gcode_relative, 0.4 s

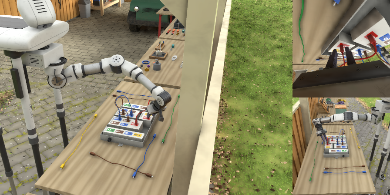R 787 104 97, -42 42 -81, -69 -72 -1, 26. Base. Camera 1152 -1315 1026, -24 84 -48, 96 28 2

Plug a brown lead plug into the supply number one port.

G91 G1 X24.3 Y-7.1 Z24.7 A-8.8 B-9.1 C8.1 S25.8
